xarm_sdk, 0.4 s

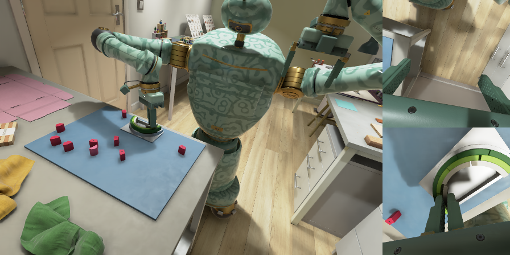R 436 -211 813, 12 16 -98, -57 -80 -20, 6. L 344 227 1077, 0 0 -100, 0 100 0, 110. Base. Camera 977 78 1218, -81 -21 -55, -34 93 15
right.set_servo_cartesian([436.2, -210.6, 812.9, -168.3, -0.1, -35.5])
right.set_gripper_position(49)
left.set_servo_cartesian([344.3, 226.5, 1076.5, -180.0, -0.1, -179.9])
left.set_gripper_position(850)
base.move(0.0, 0.0, 0.0)

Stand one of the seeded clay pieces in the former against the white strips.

right.set_servo_cartesian([436.0, -210.3, 811.5, -168.3, -0.1, -35.5])
right.set_gripper_position(157)
left.set_servo_cartesian([344.1, 226.6, 1076.7, -180.0, -0.1, -179.9])
base.move(0.0, 0.1, 0.0)
